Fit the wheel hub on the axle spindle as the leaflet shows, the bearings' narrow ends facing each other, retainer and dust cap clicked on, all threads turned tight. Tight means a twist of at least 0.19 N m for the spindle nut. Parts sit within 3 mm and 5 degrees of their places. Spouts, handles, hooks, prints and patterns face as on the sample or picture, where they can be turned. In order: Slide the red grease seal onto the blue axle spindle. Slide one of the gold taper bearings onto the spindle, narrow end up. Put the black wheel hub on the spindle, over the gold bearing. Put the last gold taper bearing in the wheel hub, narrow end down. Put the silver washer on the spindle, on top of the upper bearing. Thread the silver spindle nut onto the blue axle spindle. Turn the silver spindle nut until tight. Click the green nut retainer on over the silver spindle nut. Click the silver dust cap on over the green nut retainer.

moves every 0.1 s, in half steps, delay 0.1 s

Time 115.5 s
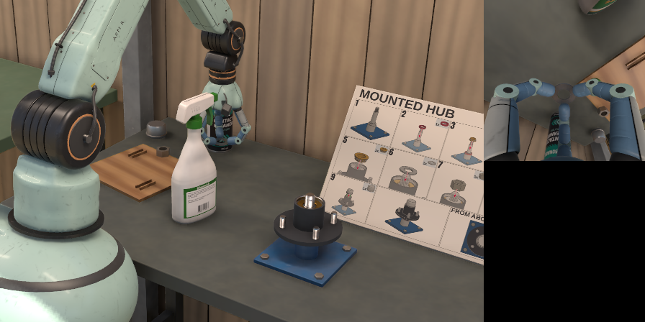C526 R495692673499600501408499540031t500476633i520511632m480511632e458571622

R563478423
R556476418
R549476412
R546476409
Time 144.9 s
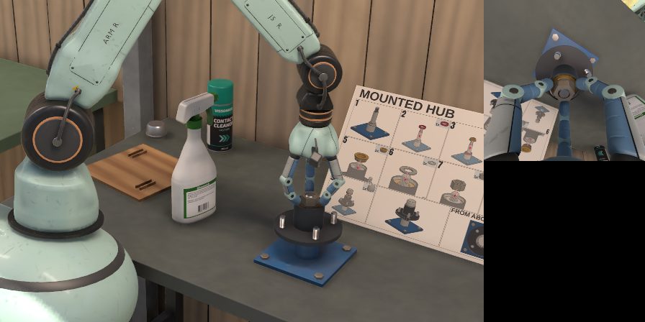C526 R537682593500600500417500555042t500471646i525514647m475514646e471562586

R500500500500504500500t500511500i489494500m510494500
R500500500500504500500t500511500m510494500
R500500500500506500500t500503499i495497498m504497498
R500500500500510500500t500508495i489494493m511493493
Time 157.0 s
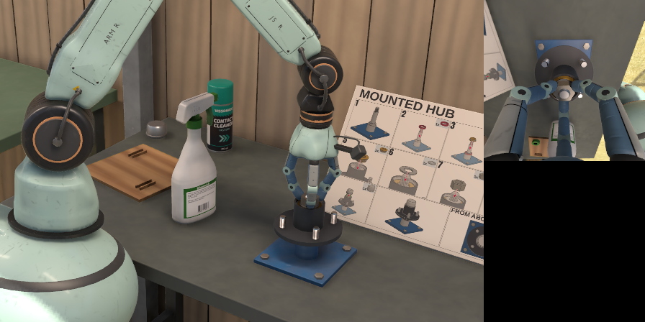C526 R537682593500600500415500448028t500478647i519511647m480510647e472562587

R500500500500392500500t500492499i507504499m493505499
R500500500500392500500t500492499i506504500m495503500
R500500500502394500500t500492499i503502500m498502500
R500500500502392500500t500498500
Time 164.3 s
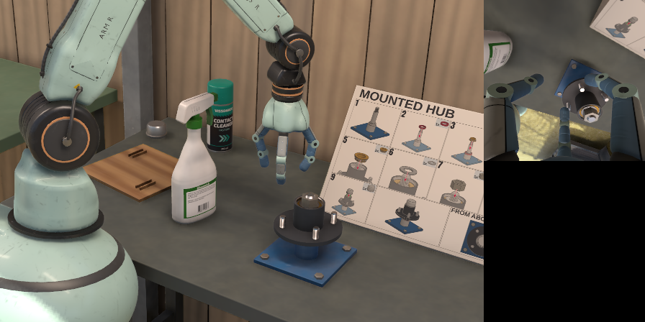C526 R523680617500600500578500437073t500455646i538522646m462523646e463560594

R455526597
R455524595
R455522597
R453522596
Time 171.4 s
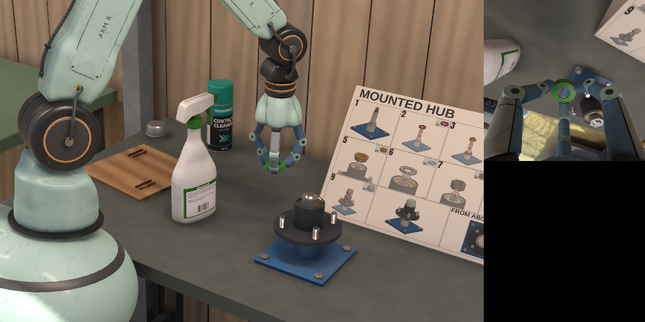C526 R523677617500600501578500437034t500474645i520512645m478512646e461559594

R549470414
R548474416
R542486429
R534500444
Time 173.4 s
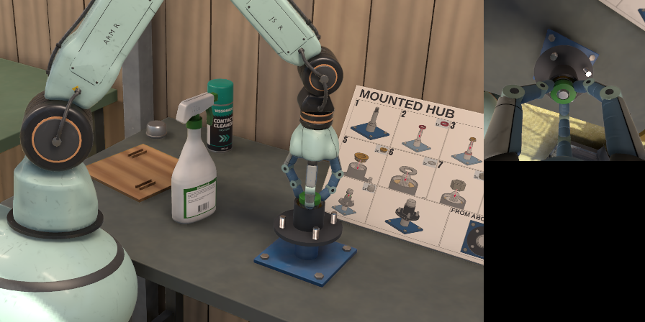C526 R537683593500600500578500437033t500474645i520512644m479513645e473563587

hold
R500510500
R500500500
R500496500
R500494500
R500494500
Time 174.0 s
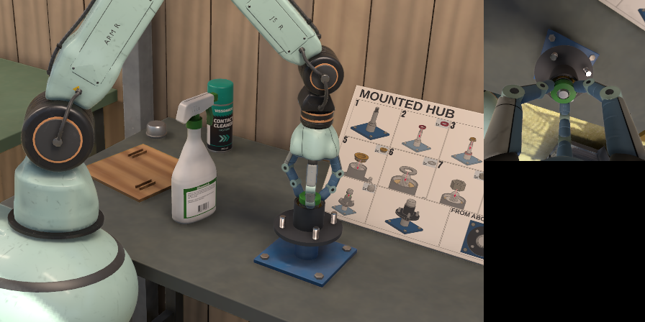C526 R537682593500600500578500437033t500474645i520512645m479513646e472563587

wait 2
R500498500t500515494i481489490m520488490
R500500500t500500499i499500500m501500500
Rt500498500i502501500m498501500
R500498500t500496500i503502500m497502500
R500480500t500490500i511506500m490506499
R500460502500498500500t500476501i521512501m479512500
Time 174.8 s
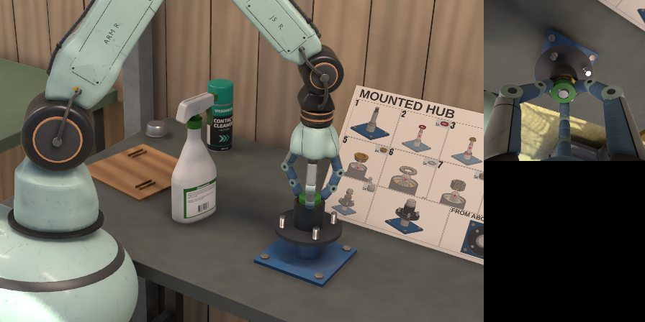C526 R537682593500600500578500437040t500471645i522514645m476515646e472562587

R494452509500492500500t500482501i518510501m483510500
R489456522500488500500t500490501m489506500
R481474551500486500500m497501500
R470494575500482500500i502500500
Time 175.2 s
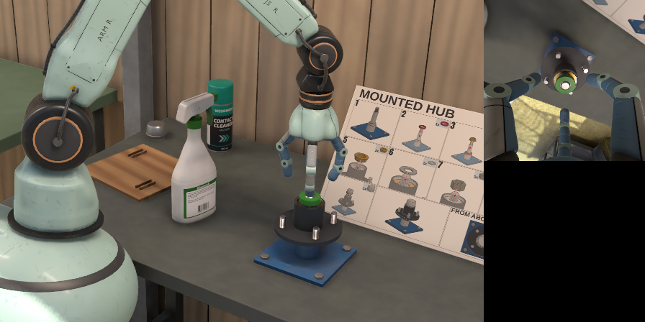C526 R535672596501600500582500442081t500451646i541525646m458525646e465559587

R463506590500480500500
R460512594500478502500
R460516594502478502500
R458518593502480500500
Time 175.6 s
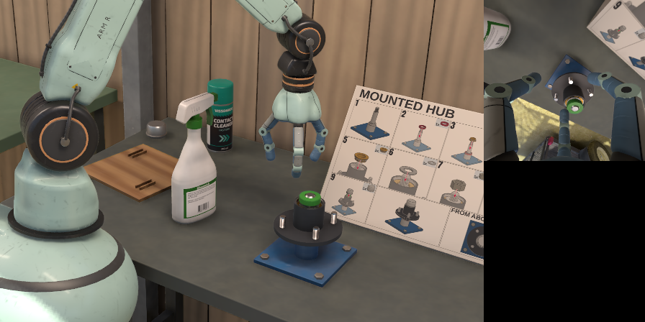C526 R528673614500600499589499454082t500451647i542524646m458525647e462559592

R453518594502480500500
R452516592502478500500
R452516590502478500500
R448518589502478500500
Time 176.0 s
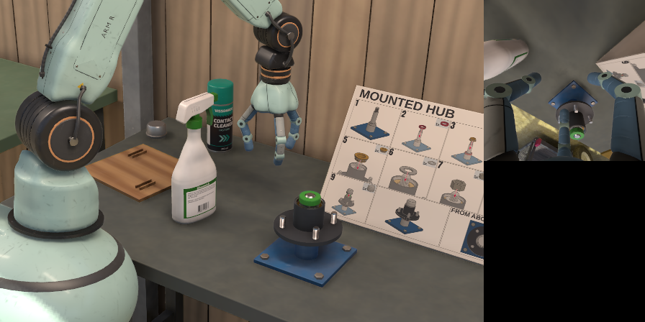C526 R519677634500600500595500469082t500451647i542524646m458525647e461560599

R447518587502478500500
R443518586500478500500
R441518584500480500500
R439518583502480500500
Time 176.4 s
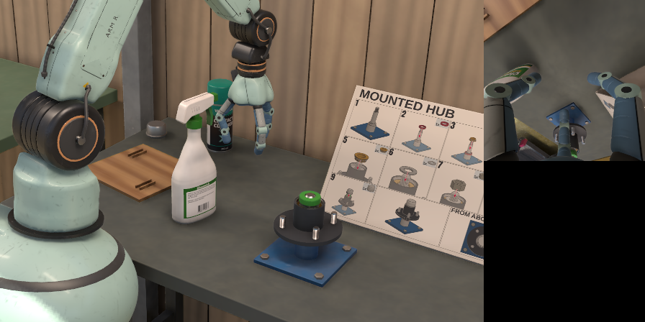C526 R507681654501600499599499485082t500451647i542524646m458525647e459563608

R440518581502478500500
R438518583502478502500
R438516583502478502500
R440516581502478500500
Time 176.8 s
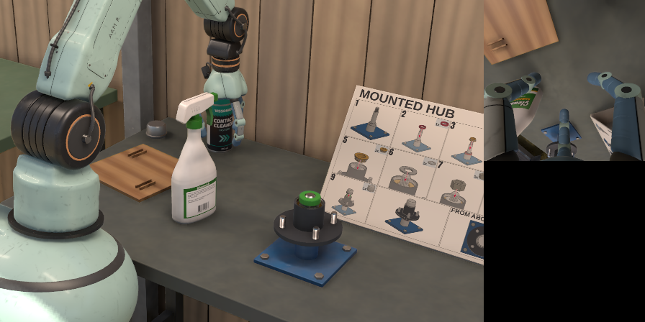C526 R491685675500600499600500503082t500451647i542524646m458525647e455568620

R439516583502478500500
R441514584502480500500
R443514586502480500500
R443512586500478500500
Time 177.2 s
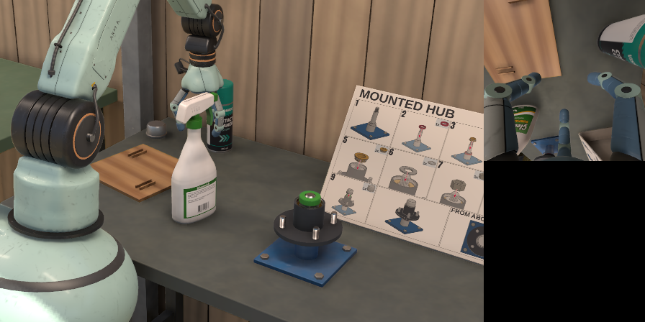C526 R480688691500600500598500518082t500451647i542524646m458525647e452573628

R443512586500478500500
R445512588502480500500
R447510587502480500500
R445510588502478502500
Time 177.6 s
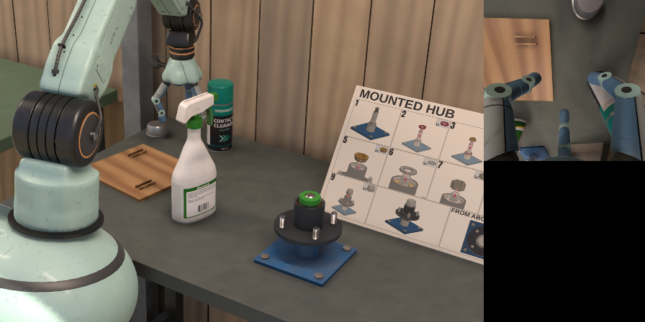C526 R467691711501600499594500534082t500451647i542524646m458525647e448583639

R445514588502478500500
R447516587502480500500
R453520576502482500500
R463526560502484500500
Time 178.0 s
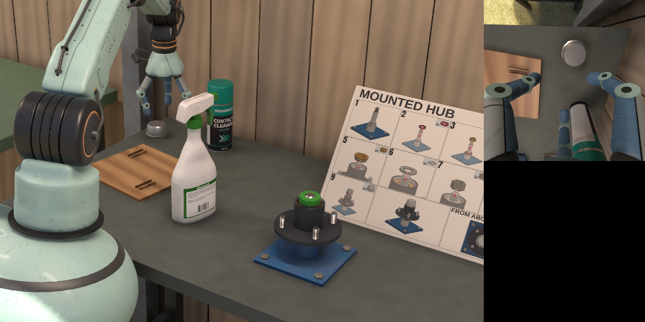C526 R455693730500600500587500549082t500451647i542524646m458525647e442598651

R478532534502488500500
R496536511500492500500
R502522502
R500508500
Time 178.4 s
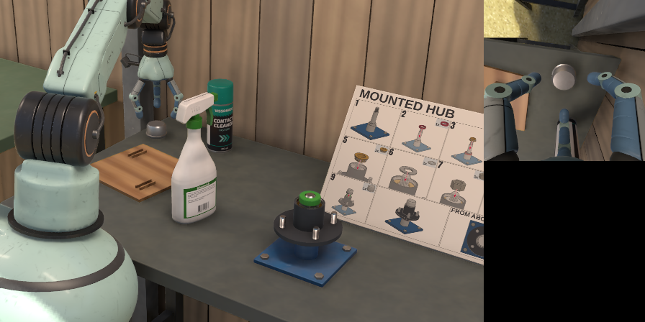C526 R450701738500600499582500557082t500451647i542524646m458525647e439610657

hold
hold
R498514498t500505500i496498500m504497500
R495528497
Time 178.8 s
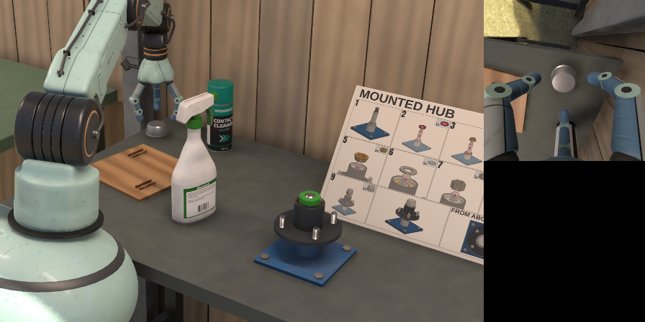C526 R450701738500600500582500557082t500451647i542524646m458525647e439610657

R494534499t500505500i496498500m504498500
R496534499t500505500i496498500m505498500
R498526498t500505500i496498500m504498500
R500514498t500505500i496498500m504498500
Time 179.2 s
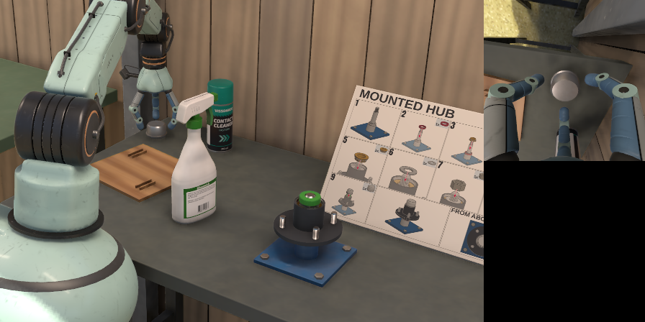C526 R449708738500600500582500557072t500457647i538522647m462522647e439613658

Rt500505500i496497500m504497500
Rt500505500i496497500m504497500
Rt500505500i496497500m504497500
Rt500505500i496498500m505498500
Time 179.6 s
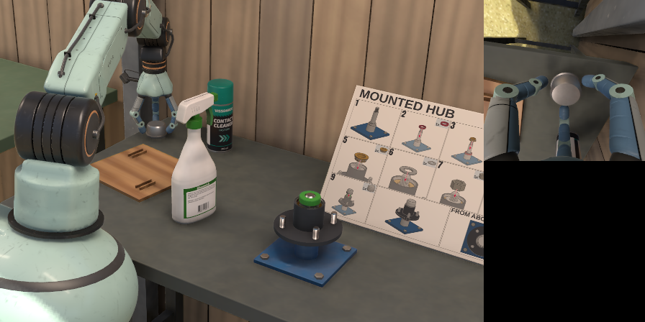C526 R449709738500600500582500557060t500463647i534519647m467519647e439614659

Rt500505500i495498500m505498500
Rt500505500i495498500m505498500
Rt500505500i496498500m504497500
Rt500505500i500499500m500499500
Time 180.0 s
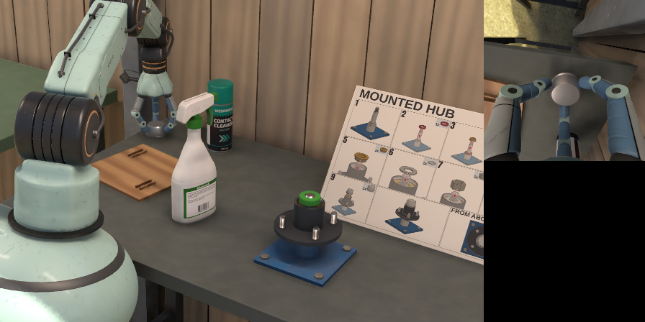C526 R449709738500600500582500557049t500469647i529517647m472517647e439613659

Rt500506498i491495497m509495497
Rt500518492i476486489m524486489
Rt500528485i464479478m536479477
Rt500530484i462478475m539478474
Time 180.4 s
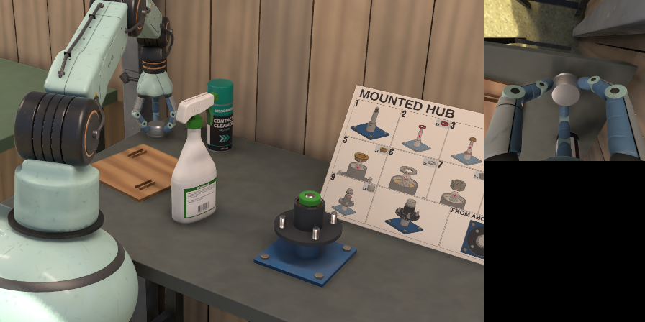C526 R449709738500600500582500557044t500473646i527516646m473515646e439614659

hold
Rt500528485
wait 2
R500496500
R500490500
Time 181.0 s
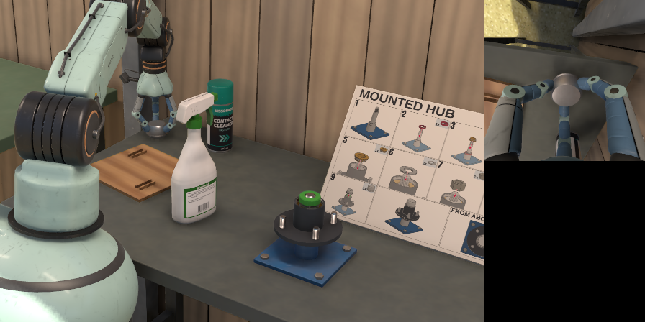C526 R449709738500600500582500557043t500474645i527516646m474516646e439613658

R500484500
R500482500
R500488502i462479475
hold
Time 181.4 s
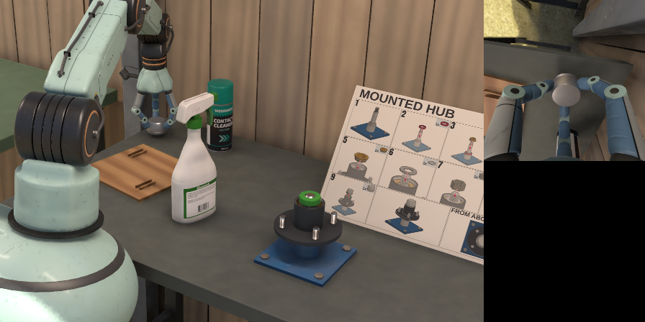C526 R449706738500600500582500557043t500474645i527516646m474516646e439612658

R500500500
hold
R500498500
R500484500
R501468496
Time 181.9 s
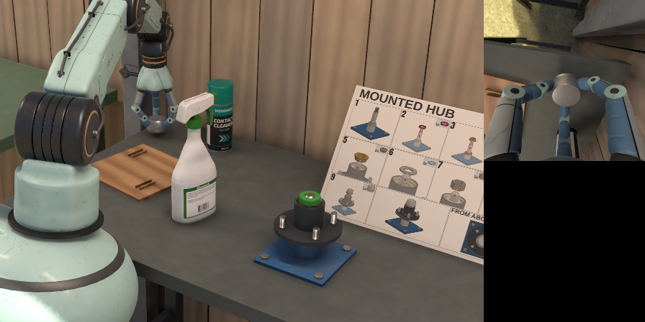C526 R449705738500600500582500557043t500474645i527516646m474516646e439611658

R510460482i461480475m539479474
R524460466
R541466443
R553474425
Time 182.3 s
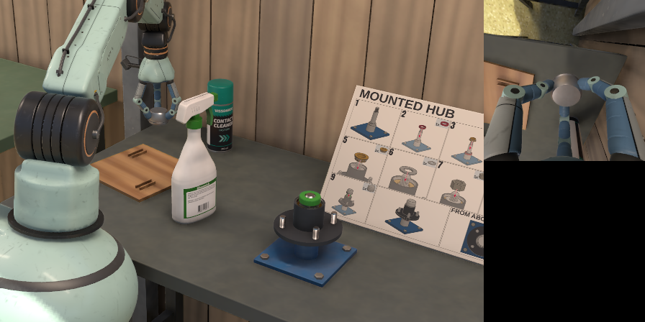C526 R451698734500600500582500557043t500474645i527516646m474516646e440603654

R559480416
R559484412
R559486414
R559486416
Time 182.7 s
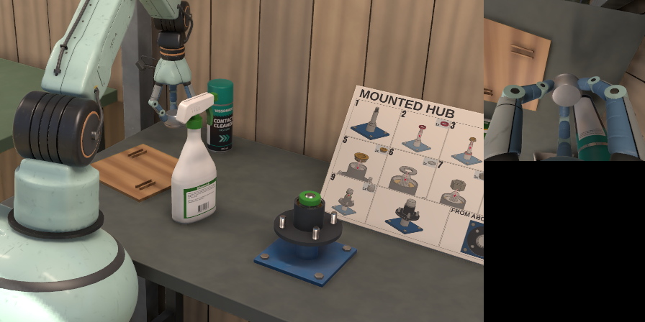C526 R464694716500600500582500557043t500474645i527516646m474516646e446587643

R559486414
R561486415
R563486415
R562486417
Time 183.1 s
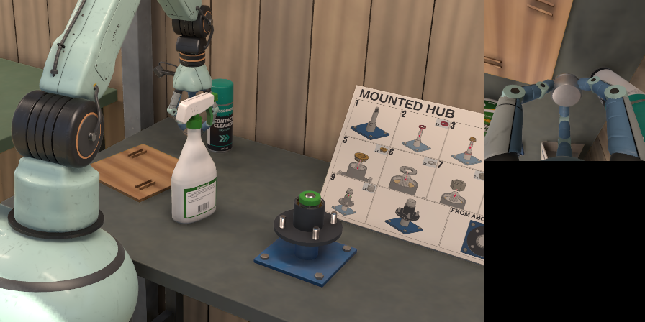C526 R477691698500600500582500557043t500474645i527516646m474516646e452577632

R562486419
R562486419t500527486m539480474
R564486419
R566484420
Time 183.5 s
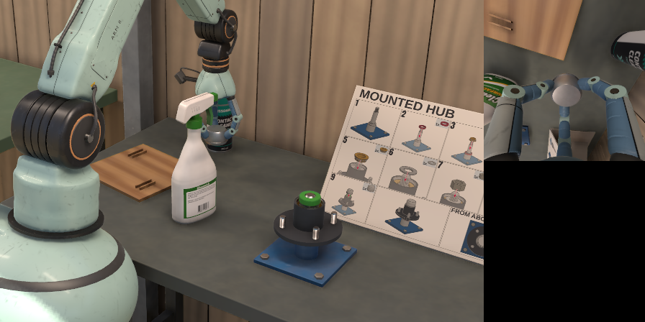C526 R491688679500600500582500557043t500474645i527516646m474516646e456570622

R568484420
R566484422
R564482419
R561480417
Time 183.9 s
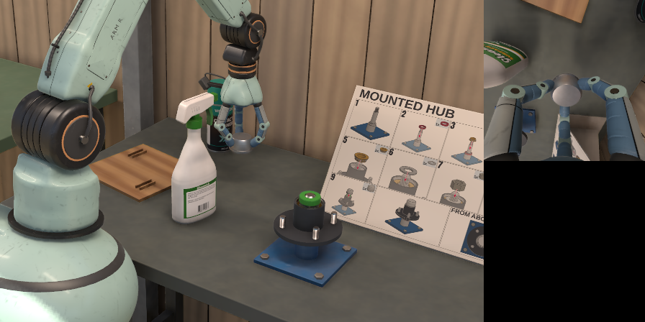C526 R507684659500600500582500557043t500474645i527516646m474516646e461565610

R557480416500500500500
R553478415
R547476414
R543474411
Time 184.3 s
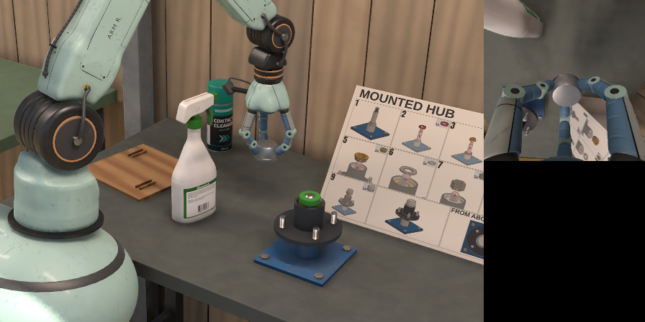C526 R519679640500600501582499557043t500474645i527516646m474516646e463562601

R540474408
R536472407i461480475m540481474
R532472405
R530472404
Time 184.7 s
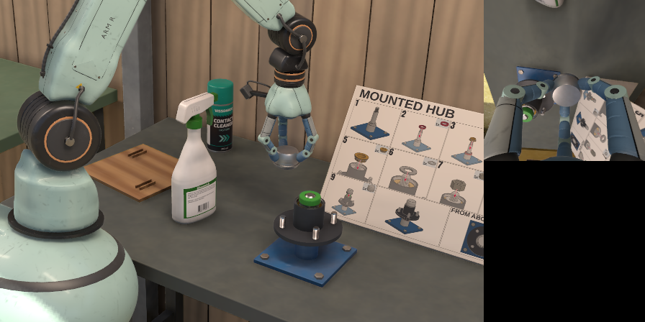C526 R527674622500600501582499557043t500474645i527516646m474516646e463560595

R530474404
R530476408
R525486419
R520500437
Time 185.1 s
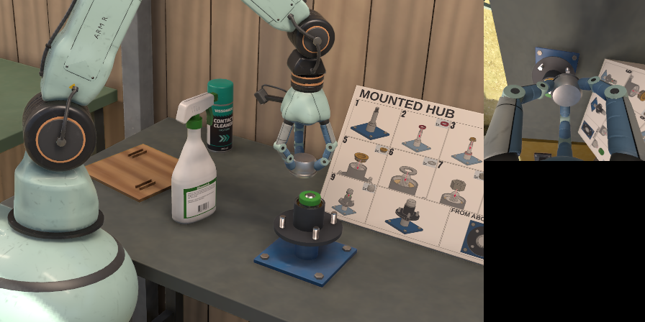C526 R534668601500600501582499557043t500474645i527516646m474517646e462558587

R509518465
R502530490
R500522500
hold
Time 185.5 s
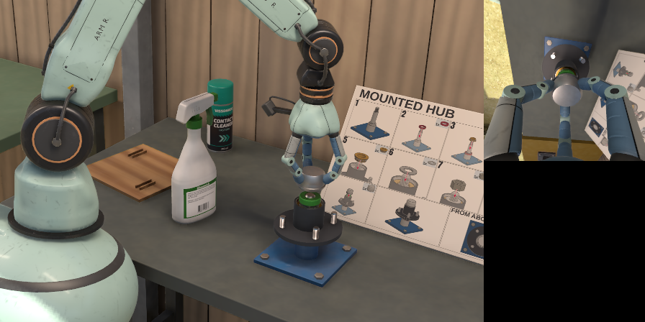C526 R536672592500600500582500557043t500474645i527516646m474517646e466559585

hold
Rt500526487i460481475
R500502500
R502512502
R502522502
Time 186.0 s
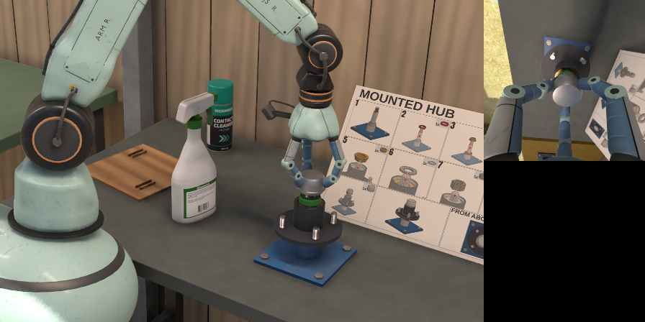C526 R536672592501600500582499557043t500474645i527517646m474517646e466559585

R500526500
R498526500
R500524500
R500522500
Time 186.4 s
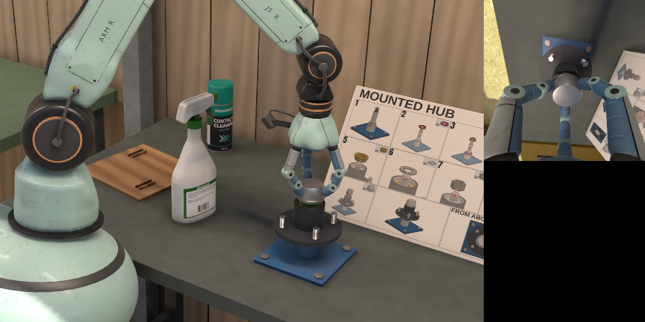C526 R536678592500600500582500557043t500474645i527517646m474517646e469561586

R500520500
R500520500
R500528500500500502500
R500532500t500528485i463478476m537477476
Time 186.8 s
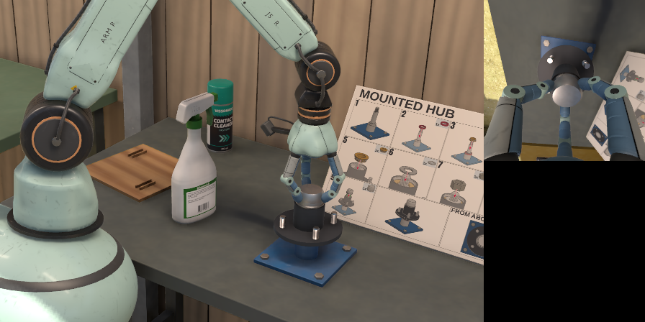C526 R536681592501600500582499557043t500474645i527517646m474516645e471562586

R502530502
hold
hold
R500510500
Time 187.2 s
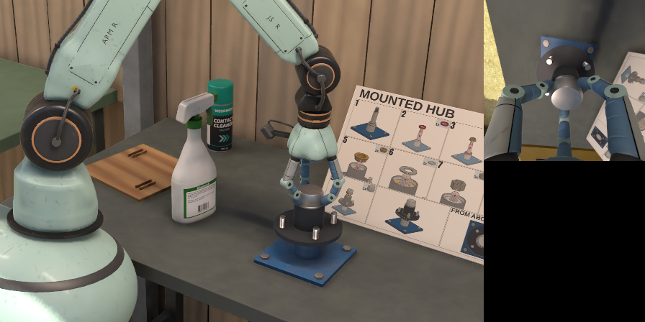C526 R536682592501600500582499557042t500474645i528514645m474515645e472562586

R500500500
R500498500
R500496500
hold
hold
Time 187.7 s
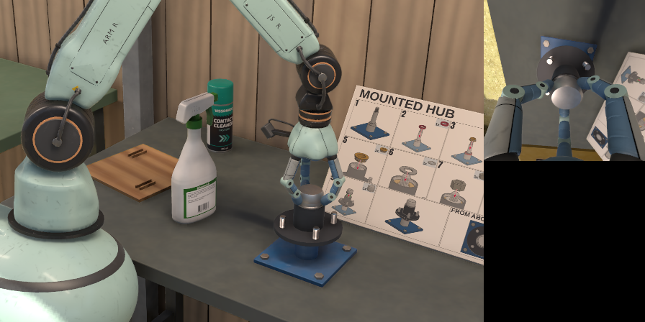C526 R536682592500600500582500557043t500473645i528515646m474515646e471562586

R500498500t500515494i479489491m521488491
R500500500t500501500i499500500m501500500
Rt500498500i502501500m498501500
R500498500t500496500i503502500m497502500
R500484500t500488500i508505500m492505500
R500466500t500477500i517511500m483510500
R500442500t500482500i512508500m486508500
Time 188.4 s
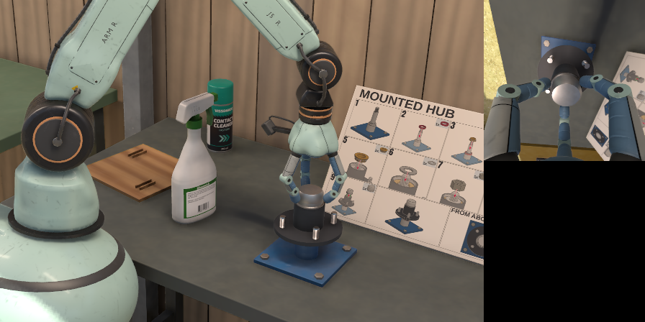C526 R536678592500600500582500557066t500460646i537520646m465521646e469561586

R500426500t500490500i507505500m491505500
R500422500
R500428500
R502444500
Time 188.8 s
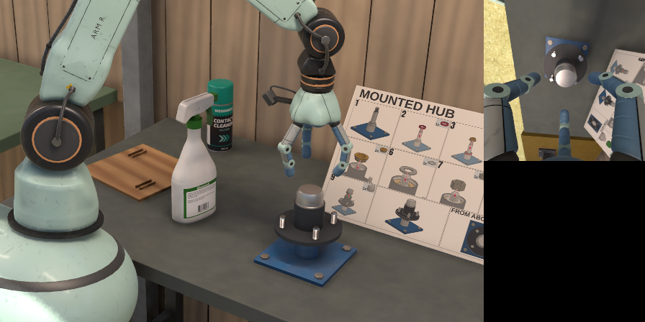C526 R536661592500600500582500557085t500450646i544525646m456526646e461556584

R500462500
R500482500
R500496500
hold
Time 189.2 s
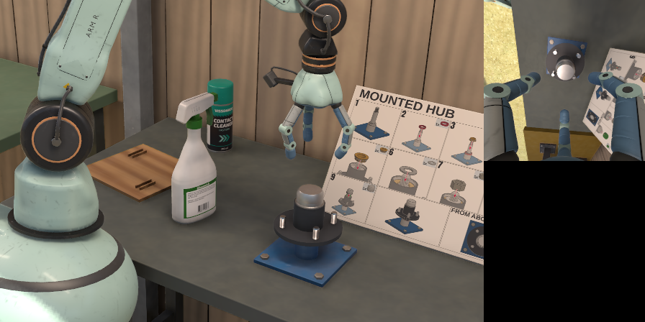C526 R536656592500600500582500557085t500450646i544525646m456526646e459555584

hold
hold
hold
hold
